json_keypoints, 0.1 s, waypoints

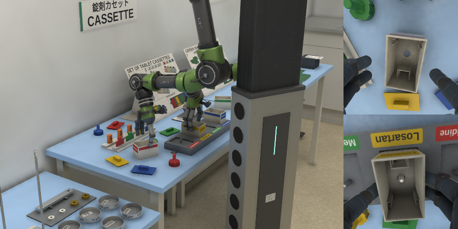R 297 67 76, -1 1 -100, -49 87 1, 53, tips 0 -34 145, 12 36 147, -12 36 147. L 249 330 83, 18 1 -98, -98 -2 -18, 82, tips 0 50 146, 12 -49 147, -12 -49 147. Base. Camera -1414 1069 860, 83 -43 -35, -46 -89 0
{"right": {"points": [297.7, 66.1, 196.0, 314.9, 35.5, 75.6, 279.3, 99.0, 76.4], "thumb": [0.0, -34.3, 144.9], "index": [11.5, 35.6, 146.5], "middle": [-11.5, 35.6, 146.5]}, "left": {"points": [227.4, 328.9, 201.0, 198.6, 328.5, 73.9, 298.9, 330.8, 92.0], "thumb": [0.0, 50.3, 145.9], "index": [11.5, -48.7, 146.8], "middle": [-11.5, -48.8, 146.7]}, "base": [0.0, 0.0, 0.000]}

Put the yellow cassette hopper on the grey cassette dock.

{"right": {"points": [297.5, 67.9, 199.9, 317.5, 31.7, 80.1, 277.6, 103.0, 79.7], "thumb": [0.0, -39.3, 145.0], "index": [11.5, 40.5, 146.6], "middle": [-11.5, 40.5, 146.6]}, "left": {"points": [227.5, 329.0, 200.9, 198.6, 328.5, 73.7, 299.2, 331.0, 91.9], "index": [11.5, -48.7, 146.7], "middle": [-11.5, -48.7, 146.7]}, "base": [0.3, 0.5, 0.000]}
